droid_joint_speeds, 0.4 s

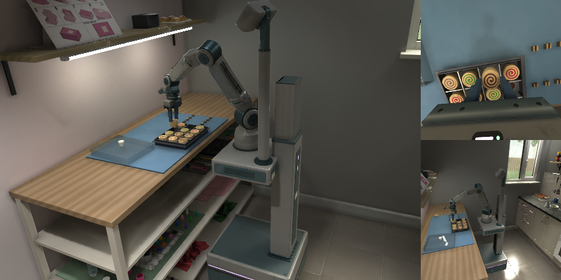R joints -49 25 -58 114 28 52 -19, 506 16 109, 6 0 -100, -8 -100 0, 42. Torso joints 487. Base. Camera -559 1552 781, 44 -80 -40, -89 -46 -6

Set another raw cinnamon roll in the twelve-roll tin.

[-0.02, -0.02, 0.01, 0.07, 0.01, -0.06, 0.00, 0.63, 0.001, 0.000, 0.000, 0.000]
